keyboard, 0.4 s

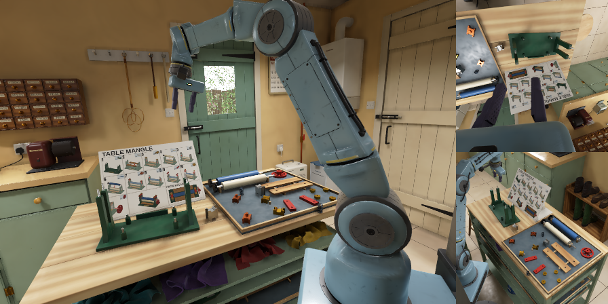R -161 -7 680, -22 97 -7, -84 -23 -49, 44. Base. Camera 1291, -1 21 98, 100 6 0

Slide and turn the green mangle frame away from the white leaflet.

> a56 f74 w10 k12 e27 j7
